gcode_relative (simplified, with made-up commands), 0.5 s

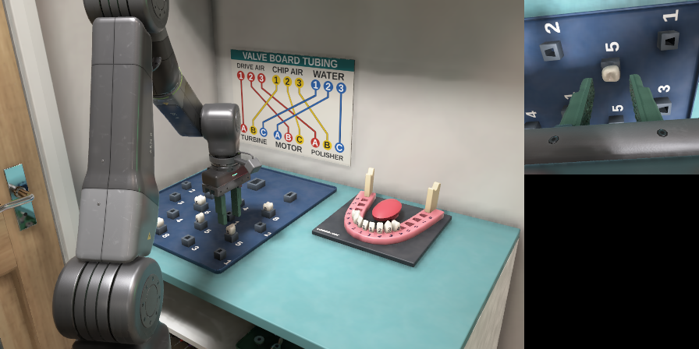R 486 146 70, 0 0 -100, -100 3 0, 38. Base. Camera -256 -512 595, 73 55 -40, 59 -81 -4

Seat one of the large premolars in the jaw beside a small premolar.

G91 G1 X0.7 Y-1.0 Z-9.7
